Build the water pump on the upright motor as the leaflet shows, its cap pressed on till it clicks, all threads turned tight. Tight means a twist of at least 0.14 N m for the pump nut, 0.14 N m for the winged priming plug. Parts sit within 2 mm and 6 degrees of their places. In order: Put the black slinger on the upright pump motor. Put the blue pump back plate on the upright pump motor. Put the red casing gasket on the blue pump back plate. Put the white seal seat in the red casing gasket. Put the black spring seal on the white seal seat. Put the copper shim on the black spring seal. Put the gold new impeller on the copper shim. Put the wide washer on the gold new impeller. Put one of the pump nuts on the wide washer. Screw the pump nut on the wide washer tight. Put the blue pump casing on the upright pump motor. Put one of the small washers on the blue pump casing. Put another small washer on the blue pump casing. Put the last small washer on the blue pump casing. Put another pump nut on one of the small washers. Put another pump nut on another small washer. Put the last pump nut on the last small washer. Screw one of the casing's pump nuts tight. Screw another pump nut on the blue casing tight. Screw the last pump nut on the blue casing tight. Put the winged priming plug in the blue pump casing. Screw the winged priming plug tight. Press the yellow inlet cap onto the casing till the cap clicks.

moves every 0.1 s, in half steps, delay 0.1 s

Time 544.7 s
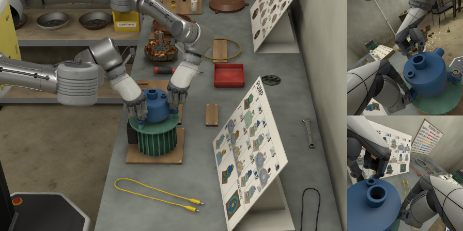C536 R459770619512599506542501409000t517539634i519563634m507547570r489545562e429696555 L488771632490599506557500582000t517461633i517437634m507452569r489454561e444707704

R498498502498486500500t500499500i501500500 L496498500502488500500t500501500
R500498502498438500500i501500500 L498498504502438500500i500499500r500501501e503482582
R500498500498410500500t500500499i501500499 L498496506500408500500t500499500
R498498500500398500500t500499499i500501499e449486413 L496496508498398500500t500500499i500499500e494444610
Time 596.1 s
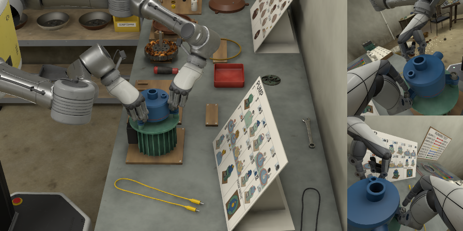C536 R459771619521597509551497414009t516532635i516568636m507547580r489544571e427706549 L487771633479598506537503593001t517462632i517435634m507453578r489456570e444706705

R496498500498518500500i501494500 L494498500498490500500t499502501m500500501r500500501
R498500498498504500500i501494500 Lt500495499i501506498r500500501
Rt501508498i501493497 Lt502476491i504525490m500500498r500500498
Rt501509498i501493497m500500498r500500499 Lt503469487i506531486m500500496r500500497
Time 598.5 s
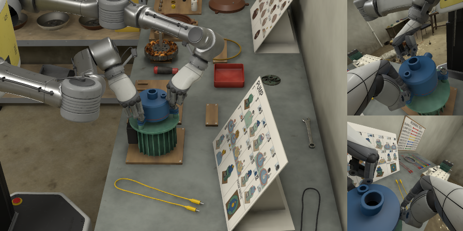C536 R459771619521598505537497407000t517539633i518562636m507548572r489545564e429709555 L487770634480597512562504578000t519451630i518443633m507452568r489454560e439708680

Rt500499500i500501500m500500501r500499501 Lt498505502i500500499m500501504r500501507
Lt497515504i498490502m500500508r500503510
Rt500499500i500501499 Lt497517504i496487502m500500507
Rt500499500 Lt496518504i496486503m500500507r500501505
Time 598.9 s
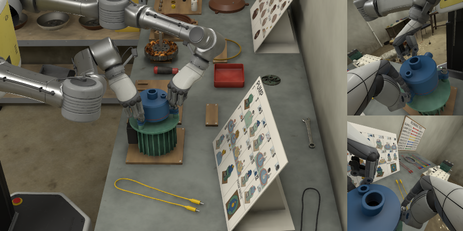C536 R459771619521598505537497407002t517538633i518565635m507548573r489544565e429709555 L487770634480597511563504578003t516466634i519441633m507452576r489457570e439708680

Rt499495501i499503500 Lt499507501i496484503m500501505
Rt499494501 Lt500501500i495483503r500500501
R500502498500486500500t499494501e496492490 Lt500497500i494482503
R502500494500446500500t499494501e479468454 L496506490i494480503
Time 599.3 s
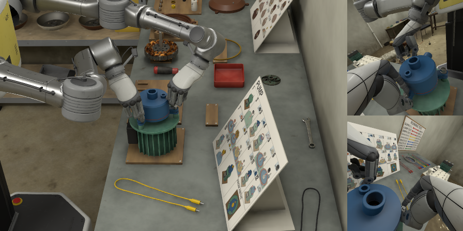C536 R459771619521598506540497409008t516534634i517568636m507548573r489544565e429709554 L487770634480597510563505578007t515469635i518439634m507453580r489457572e439708680

R504496492502406498500 L494504490i493480502
R502494490502388498500t500501500e432462391 Li495488500
R496492494500398498500e426468399 Li499502499e496496490
R494492498500438498500t501505499e451484437 Li501510499
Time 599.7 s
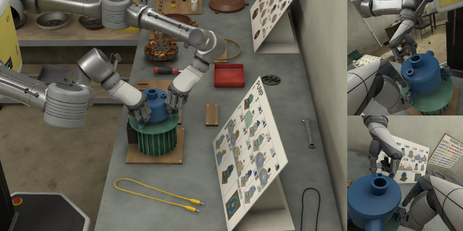C536 R460771618511598518592497461010t516532634i517568636m507548573r489544565e418701536 L488770632481598511563503577014t516467635i515421636m507453580r489457572e440708681

Rt501505499e480496474 Li501511499e494502484
Rt500501500i500501500m500500502r500499503 Li501508499
Rr500499504
Rt500498501m499500502r500499504
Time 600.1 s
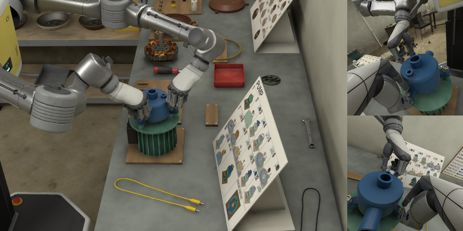C536 R460771618511598519594497465008t516534634i517568636m507548575r489543568e415700533 L488771633481598511563503577009t516467635i516431635m507453580r489457572e440708682

Rm499500502
Rm500500502
R500500504500496500500t500499500m500500502r500500501 L496496504500486498500
R500500504500494500500m500500502 L496498506500470500500
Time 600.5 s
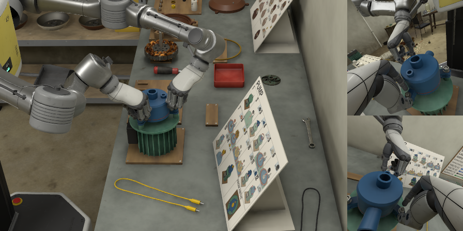C536 R460771618510598520594497466009t516533634i517569636m507548577r489543570e415700532 L488771632482598511561503579009t516467635i516431635m507453580r489457572e441708686

R498498504500492500500m500500502r500500501 L494500510500458500500
R498498502500492498500m500500502r500500501 L494500508498454500500
R498498500500490498500 L494498506498444500500e508482602
R498500500500488500500 L496498506498426500500
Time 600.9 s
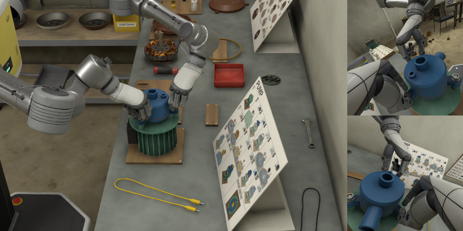C536 R460771618510597520596496473010t516532634i517569636m507548579r489543571e414700531 L487771632479598504525502597009t516467635i516431635m507453580r489457572e444705708

R498500502500484500500m500500501 L498498506498410498500e492448616
R496500502500482500500 L496498508496404498500e487420590
R496498500500486500500t501503500i500496500 L494496506494420500500t501496499i500502500e487412546
Rt501505500i500494500 L494498504496458500500t501494499i500504500
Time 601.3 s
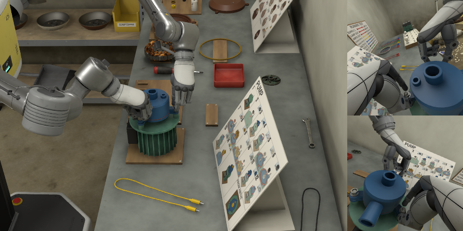C536 R459771618507598521599496483008t516534634i517567636m507547580r489543571e411699528 L487771633480598490466503594006t516465634i516432635m507453580r489457572e442689726

Ri500494500 Lt501495500
R500500502t501504500i501494500 Lt501497500i501504500
Rt500505499i501493498 Lt501496500i501504500
Rt500508498i501492497m500500498r500501499 Lt501495500i500499500
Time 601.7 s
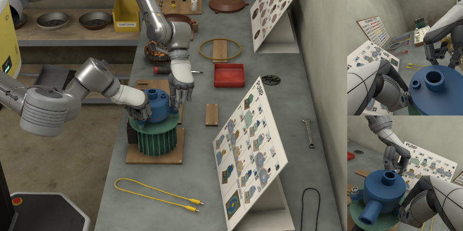C536 R460771618507598521599496483003t516536635i517563636m507547580r489543571e411699528 L487771633481598490465503594002t516462635i517435636m507453580r489457572e442686726

Rt501510497i501491497r500501498
Rt501509498m500499497 Lt500498500i500502500
Ri502490497r500500498 L498500502t501486495i502516495m500500498r500500498
Rt501509497i502488496m500500498 Lt503472487i505530487m500500496r500500497
Rt501511497i502487496m500500498r500500498 Lt505461479i508539478r500500497
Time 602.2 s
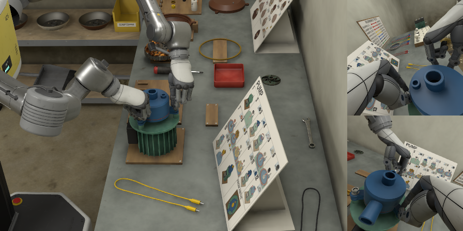C536 R459771618507598521599497483001t516538634i517562636m507547577r489544568e411699528 L487771633481598490465503594000t517459634i518437635m507453578r489457569e442686726

Rt501512496i502486495 Lt505462480m500500496r500500497
Rt501513496i502485495 Lt505463480m500500497r500500497
R498502502t501514495i503484494m500500499r500500499 L502502502t504463480i506536480m500500497r500500497
R498504502t501515495i503483494 Lt504463480m500500497r500500497
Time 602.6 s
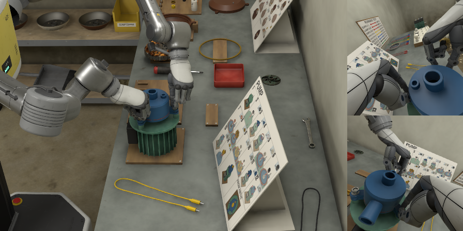C536 R459771618507597521599496483000t517539634i517562636m507547575r489544567e411699528 L487771633481598490466503594000t517459634i518439635m507453574r489457566e442686726

Rt501516495i503482493m500500498 L502504502t504463480i506535480m500500497r500499497
Rt501516495i503481493r500501499 Lt504463480m500500497r500499497
Rt501517494i503479492 Lt505463480m500500497r500499497
R498504502500504500500t502519493i504478491 L502504502500500500500t505463480m500499497
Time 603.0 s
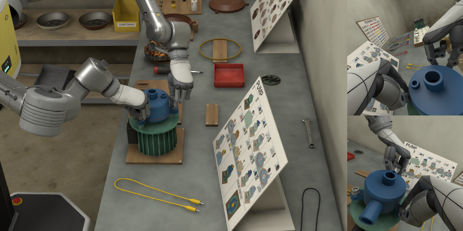C536 R459771618507597521598496483000t517539634i517562636m507547574r489545566e411699528 L487771633481598490466503594000t517459634i518439635m507453570r489455562e442687726

R498504502500512500500t501520493i504477491m500500499r500500499 L502504502500506500500t505463480r500499498
R498504502500520500500t502521492i505477490 L502504502500512500500t505463480m500499498
R498504502500522500500t502522491i504475489 L502504502500514500500t505463480r500498499
R498504502500522500500t502523491m500500499r500500499 L502504502500516500500t505463480
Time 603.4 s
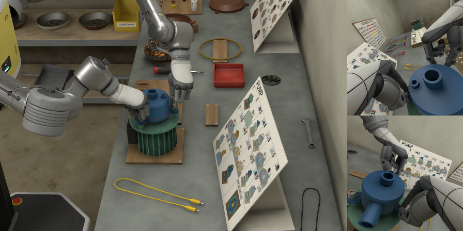C536 R459771618510597520595496470000t517539634i518562636m507547573r489545565e413701530 L486771633480598491474503596000t517458634i518439635m507452568r489454560e442691726

R498504502500524500500t502524490i505474488 L502504502500516500500t505464480
R498504504500524500500t502525490i503472487e522504526 L502504502500516500500t505464480
R498504504498524500500t503526489i503471486m500501499r500500499 L502504500500516500500t504464480
R498504504498524502500t503527489 L502504500500516500500t504464481
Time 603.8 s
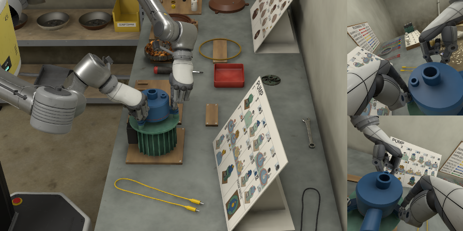C536 R459771618513597519590496457000t517539634i518562636m507547572r489545564e417701535 L486771633479597493484504599000t517457633i518438635m507452567r489453560e443696726

R498504504500522502500t503528488i505469485m500500499 L504504500500516500500t504465481i507536479
R498504502500518500500t503528487i505468484m500500499r500501499 L506502500500512498500t504465481
Rt503530487 Lt504465481
Rt502517494i503481493 Lt502480492i503520491
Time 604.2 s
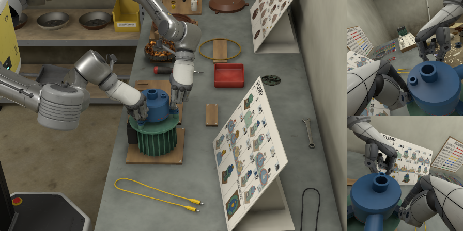C536 R459771618516597517584496446000t517540634i518562636m507548571r489546563e419703538 L486771633478597494492504600000t517457633i519441635m507452567r489453560e443699724

R500504502500502502500t500501500i500498500r500499501 L506504500502500500500t500498499i500502499
Rt500499500i499500500m500500501 Lt500501500i500499500
Rt500499500i499500499 L506504502i501499500
Rt500499500i500500499 Lt500501500i500499500
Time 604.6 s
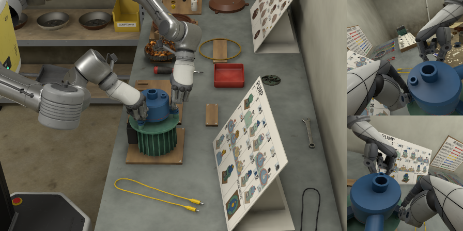C536 R459771618515597517584497446002t516538634i517564636m507548571r489545564e420703538 L486771633478597495492503600000t517458633i518438635m507452567r489453560e443699724

Rt500499500i500501500
Rt499495500i499504500 Lt499505500i499496500
Rt499493500i499506499m500499503r500499503 Lt499509501i499493500m500501505r500502505
Rt499492500i499506499m500498504r500499505 Lt498511501i498492500m500501504r500503507
Rt499494500i499504499m500499504r500499506 Lt498509501i498493500m500501508r500503507
